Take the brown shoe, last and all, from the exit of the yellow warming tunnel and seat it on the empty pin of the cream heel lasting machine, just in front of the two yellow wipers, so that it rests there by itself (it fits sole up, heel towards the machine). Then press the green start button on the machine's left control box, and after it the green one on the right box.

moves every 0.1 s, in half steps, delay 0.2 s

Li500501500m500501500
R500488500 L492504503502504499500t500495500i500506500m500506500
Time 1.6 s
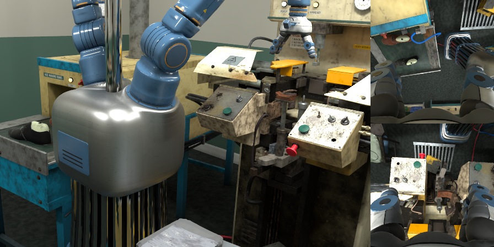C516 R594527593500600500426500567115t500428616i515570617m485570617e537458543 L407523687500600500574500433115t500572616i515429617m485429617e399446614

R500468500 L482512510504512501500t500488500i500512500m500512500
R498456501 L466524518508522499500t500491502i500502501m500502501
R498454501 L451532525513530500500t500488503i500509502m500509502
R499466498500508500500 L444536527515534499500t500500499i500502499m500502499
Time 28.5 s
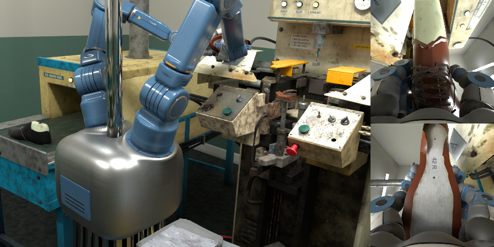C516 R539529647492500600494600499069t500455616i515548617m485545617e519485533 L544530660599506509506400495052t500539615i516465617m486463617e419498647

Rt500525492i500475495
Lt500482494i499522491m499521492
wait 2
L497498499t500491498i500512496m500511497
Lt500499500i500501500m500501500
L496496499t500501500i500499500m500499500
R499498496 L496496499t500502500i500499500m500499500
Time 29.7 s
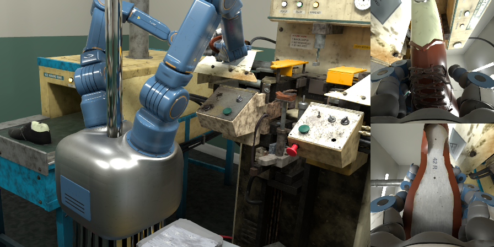C516 R539529646492501600494600499064t500458615i515547617m483542617e519485533 L543530660599506509506400495058t500540615i515461618m485459617e418498646

R550498454494502487500 L445500506504502507500t500509500i500487499m500490499
R554498446489502479500 L437506502510504511500i500493500m499494500
R549500450482502472500 L451514493514506516500t500503500i499498500m499498500
R539500458481502468500m504481496 L475520483518508521500m499501500e477494489
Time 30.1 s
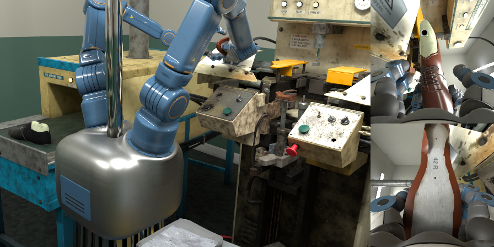C516 R547530639493507600500600493064t500458615i515548617m483543617e519485530 L535530661599509509510401492076t500549616i516450617m486450617e412496644

R536502463481502468500 L489522479521508525500e489498493
R534500463481502468500 L492522477521508525500i500501500
R533500461481502468500 L494522477519508525500
R533500461481502468500 L494522477519506525500
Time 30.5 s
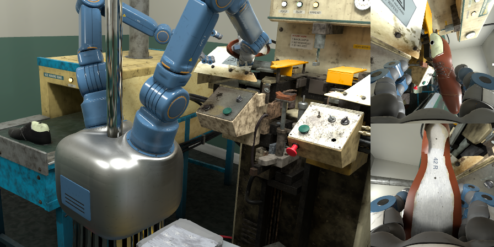C516 R556532630497524597521595477064t500459615i515548617m483543617e516484523 L529534658597524506525406478079t500551616i515450617m485450617e406494640

R534502463481504468500 L494522477520508523500
R534502463481504468500i500473494m506481496 L494522475520508523500
R534500463481502468500 L492522477521508525500
R532500462481502468500 L492520477521508525500
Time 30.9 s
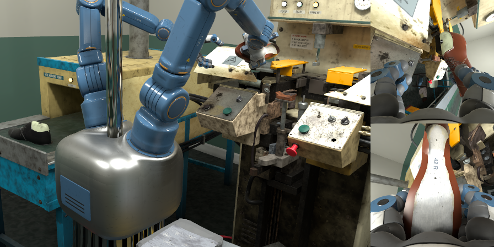C516 R564533622507539592542582462064t500459615i514548617m482543617e513483519 L528539653591540505539416462078t500551616i515450617m485450617e405495641

R534502463481504468500 L494520477519508525500
R533500466481502468500 L494522475519508525500
R533502468481502468500 L494522475521508525500
R535504471480504467500 L494522477521508525500
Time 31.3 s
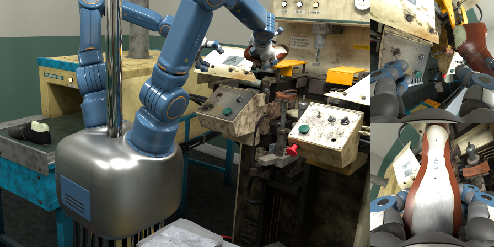C516 R572534614519551584558563449064t500459615i514548617m482542617e510483516 L527544648582556507551432448078t500551616i515450617m485450617e406497643

R537506479478504467500 L494522477520508523500
R539510491479502469500m508482496 L494522477518506523500
R544516504481502468500 L492522477519506525500
R546520518481502468500 L494522477521508525500
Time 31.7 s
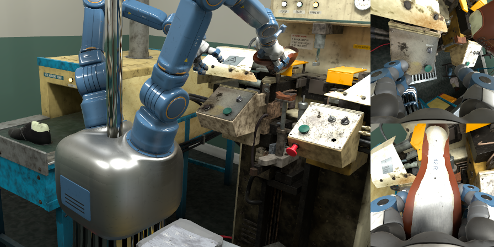C516 R580537609533558574569539439064t500458615i514548617m482542617e510483516 L526549643572569513559451436078t500551616i515450617m485450617e411495643

R551526538481502468500 L494522477521508525500
R555530557484502470500 L494522477519508525500
R556532566488502477500 L494522477519508525500
R556530568492502482500 L494522477520508523500
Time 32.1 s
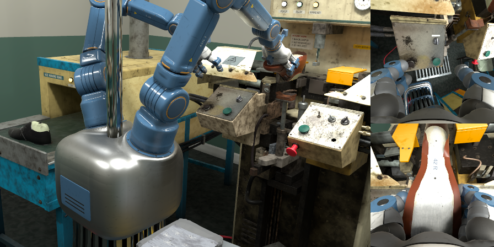C516 R591543615547561564574513434064t500458615i514548617m483542617e516484523 L525554638558579521562473426078t500551616i515450617m485450617e418494642

R558530561496502489500 L494520477520508523500
R554526556500500494500 L494520477518506523500
R546522544 L496516480515504518500
R532512532 L496510487511504513500
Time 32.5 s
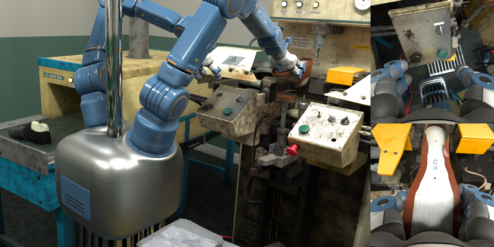C516 R604551630553560559574501433064t500458615i514548617m483542617e525488542 L524559633545584529560496420078t500551616i515450617m485450617e427495642

R513502515m509482495 L494504494
hold
L497498497
hold
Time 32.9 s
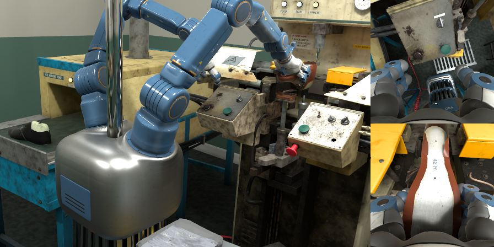C516 R610554636553560559574501433064t500458615i514548617m483542617e532494550 L524561631539586534559506419078t500551616i515450617m485450617e434495641

R499496498501500497500 Lt500497500i500503500m500503500
R500504500497500497500 Lt500491500i500508500m500509500
R499516503495500497500 Lt500488500i500512500m500513500
R499522503495500497500 Lt500488500i500512500m500512500
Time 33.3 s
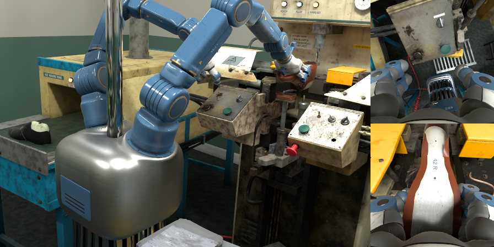C516 R610555636554560559574500433064t500458615i515548617m483542617e532494550 L524561631539586534559505419076t500550616i515451617m485451617e434495641

R501522502497500497500 Lt500489500i500512500m500511500
R499520498499500498500 Lt500494499i500505499m500504499
R497518499 Lt500499500i500502500m500501500
R499522496 Lt500498500i500502500m500501500
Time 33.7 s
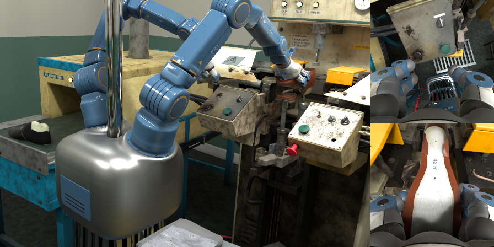C516 R610561637554563556574497433064t500458615i515548617m483542617e532495554 L524561631539586534559505419052t500537616i515463618m485463617e434495641

R499528496 Lt500490497i500508498m500508498
R499528498 Lt500498500i500502500m500502500
R502520499501500497500 Lt500497500i500503500m500502500
R499508498 Lt500503501i500499501m500500501
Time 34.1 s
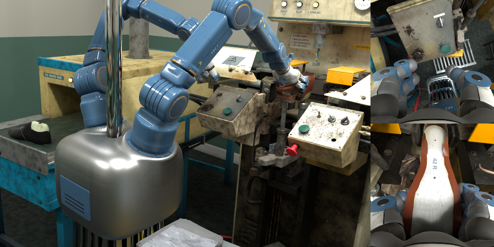C516 R610567637553563556574497433064t500458615i515547617m484542617e533497556 L524561631539586534559505419043t500532615i515467617m485467616e433495641

Lm500500501
hold
hold
Ri497475494m508482496
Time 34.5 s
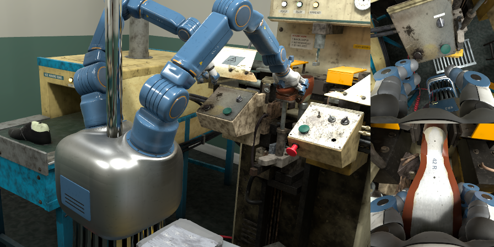C516 R610568637553563557575497433064t500458615i516547617m485542617e534498557 L524561631539586534559505419043t500533615i515467617m485467617e434495641

Rt500519495i498480497m502486498 Lt500498501i500503500m500503500
R497502492t500506499i499493500m502495500 L501502497t500496501i500505500m500505500
Rt500499500i500501500m500501500 L505506496m500505500
R496500493t500499500 L509510495503500501500t500495500i500505500m500505500
Rt500499500i500501500m501502500 L513514494t500494500i500505500m500505500
